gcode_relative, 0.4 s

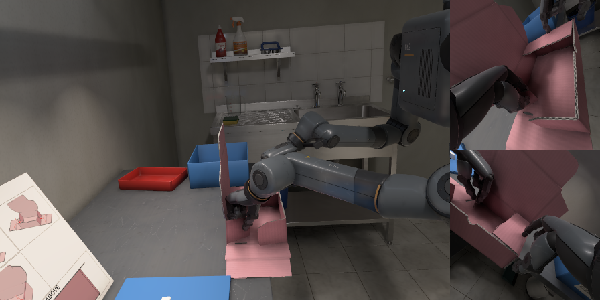R 484 -146 80, 21 6 -98, 96 17 22, 41, tips 16 7 124, 27 87 125, 6 44 75, -13 40 67. L 554 68 40, 10 -12 -99, -65 74 -16, 0, tips 17 -45 121, 24 -56 125, 6 -45 63, -14 -43 57. Base. Camera 475 931 469, 13 -96 -25, -99 -11 -7

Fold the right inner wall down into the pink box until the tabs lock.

T1 G91 G1 X9.6 Y-1.0 Z2.0 A0.2 B0.5 C13.3 S42.0
T1 M100 (index) 0.4 1.0 0.0
